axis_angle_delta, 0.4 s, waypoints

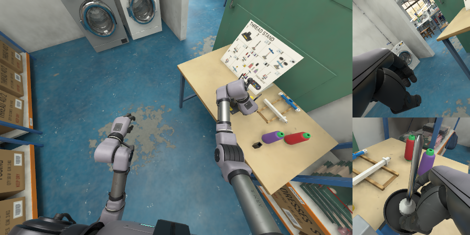R 622 -356 113, 38 -24 -89, -64 -77 -7, 24, tips 15 20 124, 23 73 125, 5 44 71, -11 40 64, -27 38 57. L 409 291 120, 43 6 -90, -90 -4 -43, 25, tips 15 -27 124, 22 -67 125, 5 -67 125, -11 -40 66, -27 -38 59. Base. Head 9 67. Camera 218 9 739, 39 6 -92, 16 -99 0

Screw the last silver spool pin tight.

right position: -0.2 -0.5 0.2; rotation: 0.02 0.00 1.00 42.7; gripper: 2.5; thumb: 0.0 0.0 0.0; index: 0.0 0.1 0.1; middle: 0.0 0.0 0.3; ring: 0.0 0.0 0.2; little: 0.0 -0.1 0.2
left position: -0.1 0.0 0.0; gripper: 2.4; thumb: 0.0 0.0 0.0; index: 0.0 0.0 0.0; middle: 0.0 0.0 0.0; ring: 0.0 -0.1 -0.1; little: 0.0 0.0 0.0
base: 0.0 0.0 0.0
